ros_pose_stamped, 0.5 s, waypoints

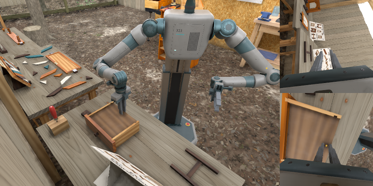R 432 -397 100, 0 0 -100, -83 56 0, 20. L 478 168 214, 98 -22 0, 0 0 100, 30. Base. Camera 1260 -222 911, -78 -6 -62, -7 100 0
right_pose: {position: {x: 0.4316, y: -0.3966, z: 0.0998}, orientation: {x: -0.469, y: 0.883, z: 0.000, w: 0.000}}
right_gripper: {position: 0.0200}
left_pose: {position: {x: 0.4778, y: 0.1677, z: 0.2144}, orientation: {x: 0.550, y: 0.443, z: 0.441, w: 0.554}}
left_gripper: {position: 0.0297}
base: {forward: 0.0000, left: 0.0000, turn_left: 0.000}

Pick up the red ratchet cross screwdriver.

right_pose: {position: {x: 0.4319, y: -0.3971, z: 0.1201}, orientation: {x: -0.469, y: 0.883, z: -0.001, w: 0.000}}
left_pose: {position: {x: 0.4778, y: 0.1672, z: 0.2145}, orientation: {x: 0.548, y: 0.440, z: 0.445, w: 0.556}}
base: {forward: -0.0001, left: 0.0001, turn_left: 0.001}
